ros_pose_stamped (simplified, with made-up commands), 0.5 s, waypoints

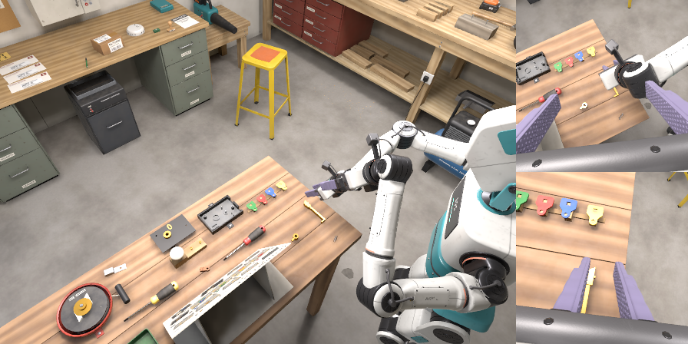R 601 -32 971, 54 -21 -82, -35 -94 1, 36. L 480 112 1273, 43 -37 -82, -65 -76 0, 128. Base. Camera 410 826 2103, 29 -57 -77, -89 -45 0
right_pose: {position: {x: 0.6014, y: -0.0321, z: 0.9714}, orientation: {x: 0.938, y: -0.167, z: 0.298, w: 0.059}}
right_gripper: {position: 0.0357}
left_pose: {position: {x: 0.4799, y: 0.1124, z: 1.2730}, orientation: {x: 0.894, y: -0.333, z: 0.281, w: 0.104}}
left_gripper: {position: 0.1280}
base: {forward: 0.0000, left: 0.0000, turn_left: 0.000}

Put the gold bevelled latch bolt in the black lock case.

right_pose: {position: {x: 0.5682, y: -0.0008, z: 0.9397}, orientation: {x: 0.936, y: -0.183, z: 0.295, w: 0.062}}
left_pose: {position: {x: 0.4798, y: 0.1125, z: 1.2731}, orientation: {x: 0.894, y: -0.333, z: 0.282, w: 0.104}}
